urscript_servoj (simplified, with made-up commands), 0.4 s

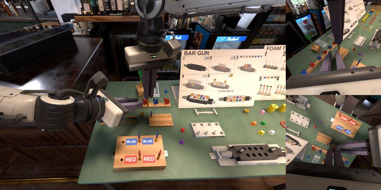R joints 124 10 -112 84 -55 80 46, 453 -12 1067, 0 0 -100, -32 95 0, 6. L joints 111 47 -121 138 27 -41 83, 450 28 1021, 60 -57 -56, -69 -73 0, 17. Torso joints 376. Base. Camera 152 2 1350, 72 1 -69, 2 -100 0
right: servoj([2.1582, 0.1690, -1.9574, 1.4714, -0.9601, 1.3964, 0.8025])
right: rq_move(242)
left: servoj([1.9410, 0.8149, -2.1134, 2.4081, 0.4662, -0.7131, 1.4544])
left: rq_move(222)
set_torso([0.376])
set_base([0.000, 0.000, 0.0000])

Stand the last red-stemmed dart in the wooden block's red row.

right: servoj([2.2907, 0.2314, -1.9101, 1.7886, -0.8984, 1.3248, 1.0390])
right: rq_move(255)
left: servoj([2.1566, 0.6615, -2.1940, 2.2455, 1.1233, -0.8384, 1.3302])
set_torso([0.377])
set_base([0.000, 0.000, -0.0001])
